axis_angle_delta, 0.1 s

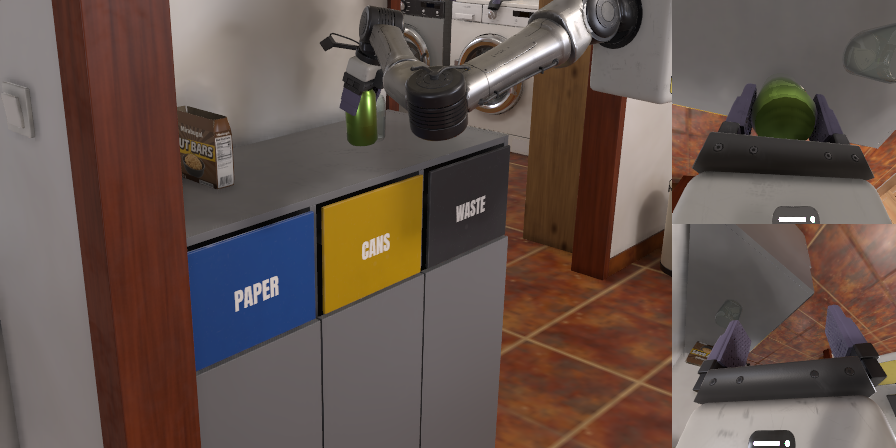R 515 65 1200, -2 11 -99, -53 -84 -8, 94. L 393 496 1027, 35 6 -94, 34 -94 7, 62. Base. Camera -1095 1583 1444, 77 -53 -35, -57 -82 -1

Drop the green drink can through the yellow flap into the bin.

right position: 0.0 0.0 0.0
left position: -3.5 1.2 0.0; rotation: -0.31 0.11 0.94 9.5; gripper: 6.0
